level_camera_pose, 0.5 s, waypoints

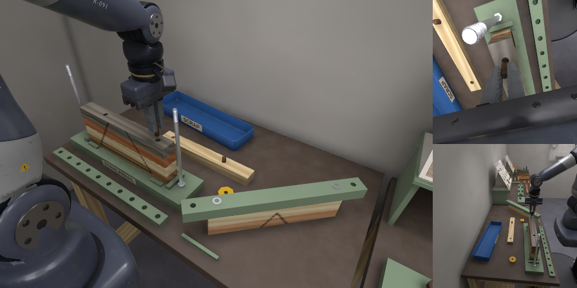R -133 362 521, 1 100 1, -57 1 -82, 10. Base. Camera 1363, 1 62 78, 100 -2 0
R467591380501600501443501418010 B500500500

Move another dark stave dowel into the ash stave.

R467599401501600501443501418000
